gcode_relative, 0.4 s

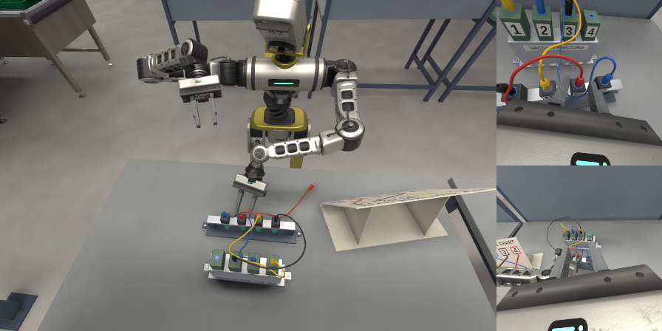R 436 -216 428, 84 25 -48, 30 -96 1, 34. L 556 -120 131, 75 -25 -61, -32 -95 -2, 35. Base. Camera 886 -36 842, -59 -10 -80, -10 99 -5

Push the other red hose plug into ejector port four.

T2 G91 G1 X-31.7 Y10.3 Z40.2
